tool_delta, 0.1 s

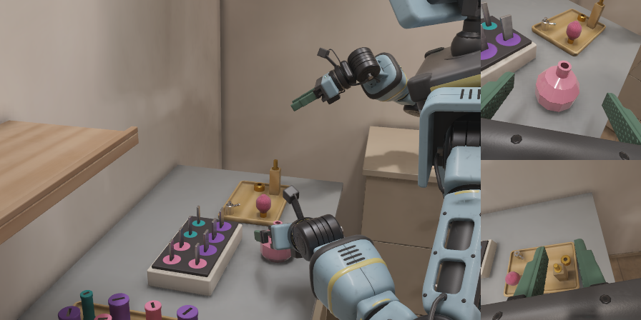R 158 395 1431, -82 56 14, 18 2 98, 34. L 97 565 1011, -21 44 88, 97 0 23, 110. Base. Camera 660, 0 37 93, 100 0 0

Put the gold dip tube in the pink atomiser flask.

R464483534497490501500 L492503492500509500500 B500500500
